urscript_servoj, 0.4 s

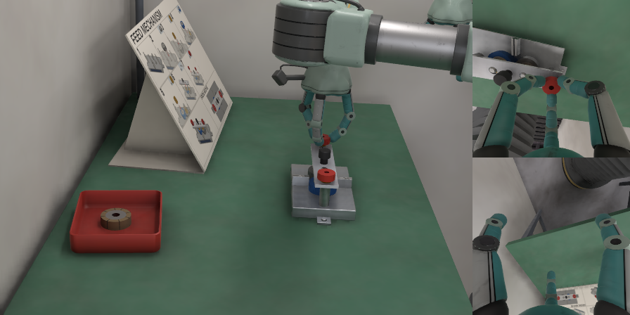R joints 97 33 -88 99 -122 116 118, 501 -145 174, 0 0 -100, 0 100 0, 142, tips 0 -82 147, 71 41 147, -71 41 147. L joints 93 42 -97 102 -121 102 28, 501 213 89, 0 0 -100, 100 -1 0, 23, tips 0 20 146, 17 -9 146, -18 -9 146. Torso joints 378. Base. Camera -421 1199 605, 70 -59 -39, -63 -77 3
servoj([1.7003, 0.5710, -1.5379, 1.7351, -2.1271, 2.0309, 2.0631]) # right
rq_move(0) # right
set_thumb([0.000, -0.082, 0.147]) # right
set_index([0.071, 0.041, 0.147]) # right
set_middle([-0.071, 0.041, 0.147]) # right
servoj([1.6203, 0.7257, -1.6924, 1.7801, -2.1125, 1.7846, 0.4899]) # left
rq_move(213) # left
set_thumb([0.000, 0.020, 0.146]) # left
set_index([0.017, -0.009, 0.146]) # left
set_middle([-0.018, -0.009, 0.146]) # left
set_torso([0.378])
set_base([0.000, 0.000, 0.0000])

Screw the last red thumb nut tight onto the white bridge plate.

servoj([1.7006, 0.5719, -1.5377, 1.7362, -2.1269, 2.0310, 2.0634]) # right
servoj([1.7049, 0.7134, -1.8233, 1.7799, -2.0070, 1.6636, -0.5498]) # left
rq_move(240) # left
set_thumb([0.000, 0.006, 0.140]) # left
set_index([-0.001, 0.002, 0.136]) # left
set_middle([-0.001, -0.001, 0.138]) # left
set_base([0.000, 0.000, -0.0004])
